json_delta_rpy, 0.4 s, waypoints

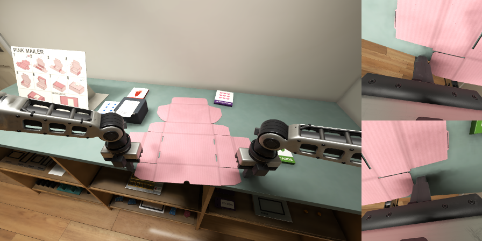R 375 -210 814, 0 0 -100, 0 -100 0, 0. L 376 204 814, 0 0 -100, 0 -100 0, 0. Base. Head 3 43. Camera 123 5 1298, 72 4 -69, 6 -100 0

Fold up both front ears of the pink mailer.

{"right": {"position": {"x": 0.2, "y": -0.1, "z": -12.7}, "rotation": {"roll": 0.1, "pitch": -0.1, "yaw": 0.0}}, "left": {"position": {"x": 0.1, "y": 0.2, "z": -13.0}, "rotation": {"roll": -0.1, "pitch": -0.1, "yaw": -0.1}}}
